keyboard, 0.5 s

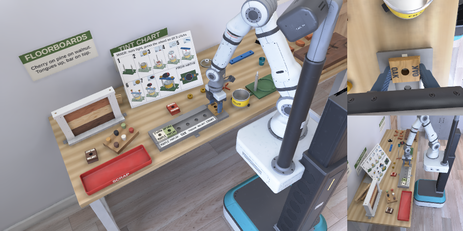R 98 1077 1034, 0 100 0, 49 0 -87, 57. Base. Camera 1119, -8 73 68, 99 10 0

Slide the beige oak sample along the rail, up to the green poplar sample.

> a18 f2 s10 x10
